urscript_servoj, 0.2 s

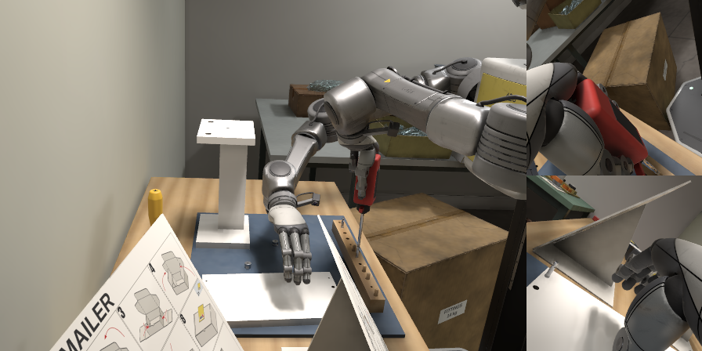R joints 69 22 -88 67 -20 26 87, 612 192 66, 1 47 -88, -1 88 47, 99, tips 9 -7 132, 25 109 135, 7 108 136, -11 109 131. L joints 79 59 -65 123 124 -67 -43, 449 79 209, -9 4 -100, 50 87 -1, 35, tips 14 -24 134, 25 -76 135, 8 -76 135, -11 -47 60. Torso joints 679. Base. Camera 805 1023 590, -13 -93 -35, -99 12 6
servoj([1.2113, 0.3858, -1.5443, 1.1752, -0.3456, 0.4568, 1.5119]) # right
rq_move(12) # right
set_thumb([0.009, -0.007, 0.132]) # right
set_index([0.025, 0.109, 0.135]) # right
set_middle([0.007, 0.108, 0.136]) # right
set_ring([-0.011, 0.109, 0.131]) # right
servoj([1.3704, 1.0241, -1.1362, 2.1539, 2.1618, -1.1612, -0.7484]) # left
rq_move(168) # left
set_thumb([0.014, -0.024, 0.134]) # left
set_index([0.025, -0.076, 0.135]) # left
set_middle([0.008, -0.076, 0.135]) # left
set_ring([-0.011, -0.047, 0.060]) # left
set_torso([0.679])
set_base([0.000, 0.000, 0.0000])

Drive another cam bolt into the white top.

servoj([1.1669, 0.3704, -1.5131, 1.1494, -0.3376, 0.4765, 1.4639]) # right
rq_move(0) # right
set_thumb([0.007, -0.018, 0.129]) # right
servoj([1.3678, 1.0225, -1.1382, 2.1498, 2.1609, -1.1627, -0.7527]) # left
rq_move(204) # left
set_thumb([0.025, -0.072, 0.113]) # left
set_index([0.023, -0.050, 0.127]) # left
set_middle([0.006, -0.050, 0.124]) # left
set_torso([0.678])
set_base([0.000, 0.000, -0.0004])
